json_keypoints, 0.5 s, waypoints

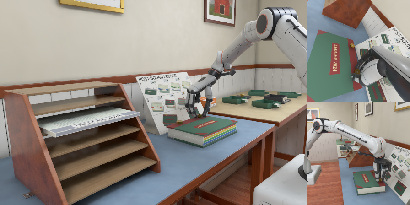R 679 -258 79, 1 0 -100, 51 86 0, 21, tips 28 44 177, 29 89 178, 1 83 177, -14 60 88, -31 58 79. Base. Camera -50 674 351, 74 -65 -18, -66 -75 -2
{"arm": {"points": [677.5, -257.4, 198.7, 668.4, -275.5, 78.6, 689.2, -240.3, 78.7], "thumb": [28.2, 44.2, 176.9], "index": [28.6, 89.3, 178.2], "middle": [1.5, 83.4, 177.3], "ring": [-14.3, 59.7, 87.8], "little": [-31.1, 57.7, 79.0]}, "base": [0.0, 0.0, 0.000]}

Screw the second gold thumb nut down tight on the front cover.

{"arm": {"points": [677.5, -257.4, 198.9, 667.7, -276.6, 78.9, 689.9, -239.1, 79.0], "thumb": [11.1, 42.7, 176.9], "index": [42.6, 78.7, 178.4], "middle": [15.5, 93.5, 177.3], "ring": [-14.4, 59.6, 87.3], "little": [-30.2, 57.8, 78.1]}, "base": [0.2, 0.0, 0.000]}
